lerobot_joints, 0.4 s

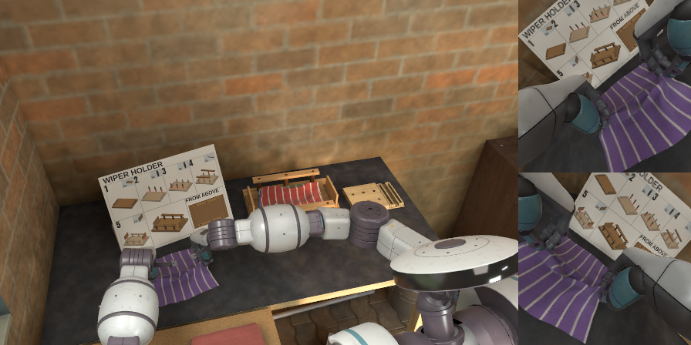R joints 117 -11 -85 71 45 -81 72, 763 391 39, 1 0 -100, 98 20 1, 0, tips 23 49 151, 30 70 153, 5 67 154. L joints 106 81 -73 97 78 -51 14, 752 570 37, 1 1 -100, -100 8 -1, 0, tips 23 -54 151, 30 -70 154, 6 -67 153. Torso joints 294. Base. Camera -265 565 1261, 73 -26 -63, -35 -94 -1
{"right_j1.pos": 117.2, "right_j2.pos": -11.1, "right_j3.pos": -85.0, "right_j4.pos": 71.4, "right_j5.pos": 44.7, "right_j6.pos": -81.2, "right_j7.pos": 72.2, "right_grip.pos": 0, "right_thumb_x.pos": 22.9, "right_thumb_y.pos": 49.2, "right_thumb_z.pos": 150.8, "right_index_x.pos": 29.9, "right_index_y.pos": 69.9, "right_index_z.pos": 153.0, "right_middle_x.pos": 5.5, "right_middle_y.pos": 66.8, "right_middle_z.pos": 154.2, "left_j1.pos": 106.3, "left_j2.pos": 81.2, "left_j3.pos": -73.3, "left_j4.pos": 96.6, "left_j5.pos": 78.3, "left_j6.pos": -51.3, "left_j7.pos": 13.5, "left_grip.pos": 0, "left_thumb_x.pos": 22.9, "left_thumb_y.pos": -53.6, "left_thumb_z.pos": 150.7, "left_index_x.pos": 30.5, "left_index_y.pos": -69.8, "left_index_z.pos": 153.8, "left_middle_x.pos": 6.0, "left_middle_y.pos": -66.8, "left_middle_z.pos": 152.7, "t1.pos": 294.4, "forward.pos": 0.0, "left.pos": 0.0, "turn_left.pos": 0.0}

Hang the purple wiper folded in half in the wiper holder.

{"right_j1.pos": 119.7, "right_j2.pos": -11.0, "right_j3.pos": -86.4, "right_j4.pos": 71.6, "right_j5.pos": 47.5, "right_j6.pos": -80.6, "right_j7.pos": 73.1, "right_grip.pos": 0, "right_thumb_x.pos": 22.9, "right_thumb_y.pos": 60.4, "right_thumb_z.pos": 146.7, "right_index_x.pos": 29.7, "right_index_y.pos": 62.4, "right_index_z.pos": 150.1, "right_middle_x.pos": 6.1, "right_middle_y.pos": 61.7, "right_middle_z.pos": 151.5, "left_j1.pos": 106.9, "left_j2.pos": 81.2, "left_j3.pos": -72.7, "left_j4.pos": 96.7, "left_j5.pos": 78.7, "left_j6.pos": -52.5, "left_j7.pos": 13.3, "left_grip.pos": 0, "left_thumb_x.pos": 23.6, "left_thumb_y.pos": -63.5, "left_thumb_z.pos": 146.8, "left_index_x.pos": 29.8, "left_index_y.pos": -59.8, "left_index_z.pos": 150.0, "left_middle_x.pos": 6.1, "left_middle_y.pos": -64.9, "left_middle_z.pos": 151.9, "t1.pos": 293.9, "forward.pos": 0.1, "left.pos": 0.0, "turn_left.pos": 0.0}
